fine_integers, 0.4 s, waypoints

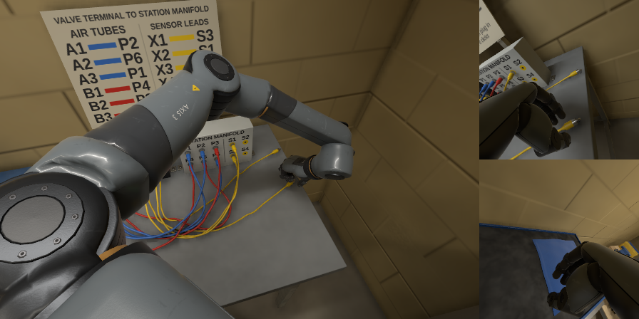R 348 -452 316, -1 1 -100, 3 -100 -1, 23, tips 17 27 123, 25 66 124, 6 66 125, -13 40 67. L 587 158 52, 8 -3 -100, -20 -98 1, 23, tips 17 -27 124, 25 -66 124, 6 -66 125, -13 -40 66. Base. Head 35 48. Camera 115 45 651, 55 38 -74, 57 -82 0
34810,-45191,31612,-31345,-404,119,2250,1684,2693,12328,2523,6579,12436,560,6607,12455,-1311,4027,6653,58685,15779,5224,31017,-3190,1270,2282,1675,-2698,12361,2529,-6648,12445,560,-6611,12465,-1311,-4026,6647,0,0,0,6118,8388

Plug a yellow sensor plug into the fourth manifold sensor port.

34785,-45159,31691,-31338,-454,69,2235,1650,2701,12354,2532,6573,12438,560,6673,12429,-1348,4024,6664,58800,15615,4624,30891,-3651,1352,2300,1667,-2710,12360,2577,-6715,12490,560,-6654,12413,-1330,-4024,6658,2,0,-9,6104,8388
